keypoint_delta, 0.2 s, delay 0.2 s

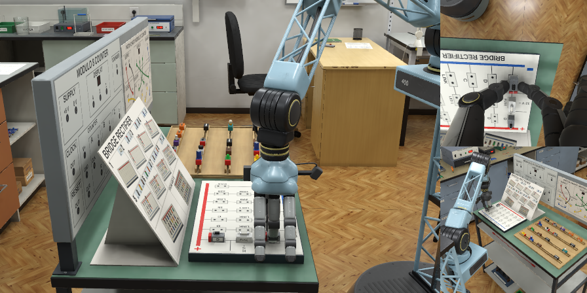R 112 572 995, 0 100 1, -5 1 -100, 16, tips 0 -21 176, 30 125 157, 0 18 179, -30 121 160. Camera 630, 0 35 94, 100 1 0

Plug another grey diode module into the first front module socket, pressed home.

R500500500499500484501500515t500534481i500492507m500452468r500493506
